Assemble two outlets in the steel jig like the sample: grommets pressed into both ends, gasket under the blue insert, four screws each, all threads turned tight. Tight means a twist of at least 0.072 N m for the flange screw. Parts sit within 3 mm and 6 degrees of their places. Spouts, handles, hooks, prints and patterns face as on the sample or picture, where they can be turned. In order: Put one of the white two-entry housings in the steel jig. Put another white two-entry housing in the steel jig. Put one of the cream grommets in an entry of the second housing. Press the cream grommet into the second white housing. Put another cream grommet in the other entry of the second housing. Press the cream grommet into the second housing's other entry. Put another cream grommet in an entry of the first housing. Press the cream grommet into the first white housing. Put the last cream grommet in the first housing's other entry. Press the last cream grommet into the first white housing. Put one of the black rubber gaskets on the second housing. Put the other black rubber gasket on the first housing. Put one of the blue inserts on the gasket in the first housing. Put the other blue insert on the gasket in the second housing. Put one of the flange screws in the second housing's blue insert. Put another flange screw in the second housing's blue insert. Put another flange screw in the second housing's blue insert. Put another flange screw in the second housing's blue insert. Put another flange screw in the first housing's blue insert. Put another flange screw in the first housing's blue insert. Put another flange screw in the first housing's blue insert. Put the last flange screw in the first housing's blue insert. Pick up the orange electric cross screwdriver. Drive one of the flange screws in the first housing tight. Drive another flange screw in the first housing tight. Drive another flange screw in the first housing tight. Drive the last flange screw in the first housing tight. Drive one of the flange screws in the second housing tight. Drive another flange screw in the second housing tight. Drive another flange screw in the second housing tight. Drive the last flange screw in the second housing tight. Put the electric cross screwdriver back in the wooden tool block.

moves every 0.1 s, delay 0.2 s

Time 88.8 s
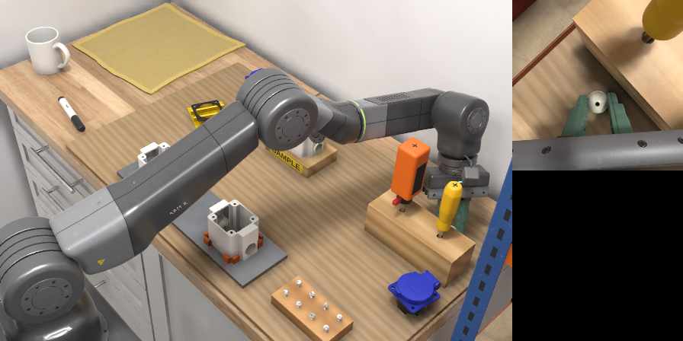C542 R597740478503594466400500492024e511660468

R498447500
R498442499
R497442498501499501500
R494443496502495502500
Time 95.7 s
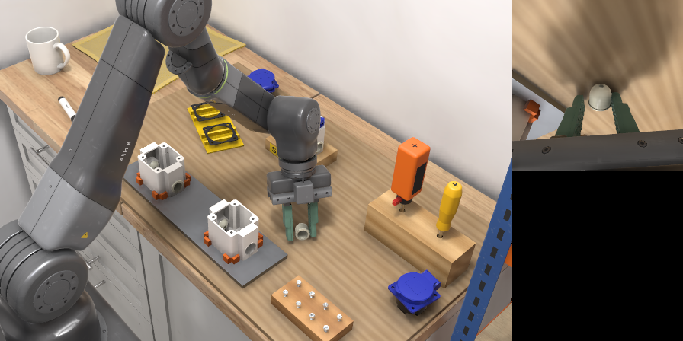C542 R526741476507595470598500521034e472614467

R500499499507500502500
hold
hold
hold
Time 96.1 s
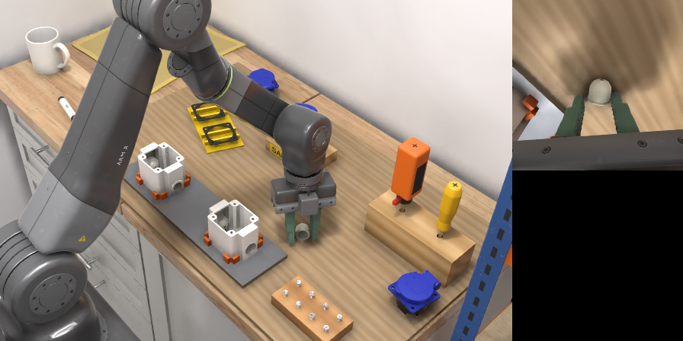C542 R527741475503599487598500522034e472610460

R499500499500506500500
R499500499500512500500
R500500499500514500500
R500499499500513500500
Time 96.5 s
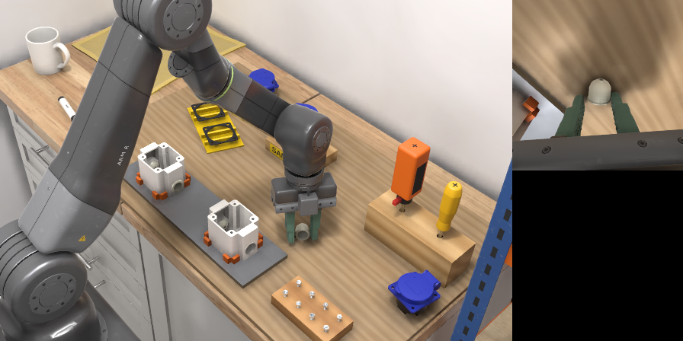C542 R526741475502599487599500516034e473610460

R500499499500508500500
hold
R499500500
R499500500500500500466
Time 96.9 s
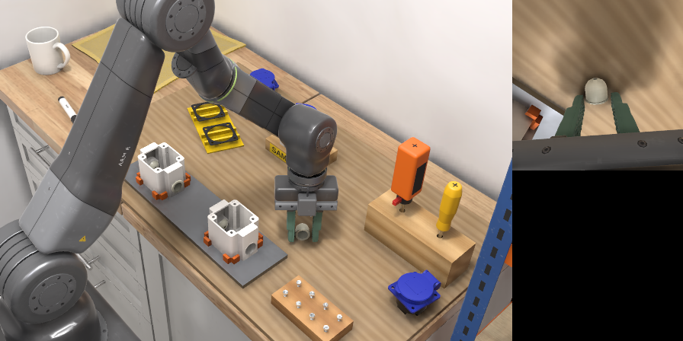C542 R527741475500599487600500501034e473611459

hold
hold
hold
hold
hold
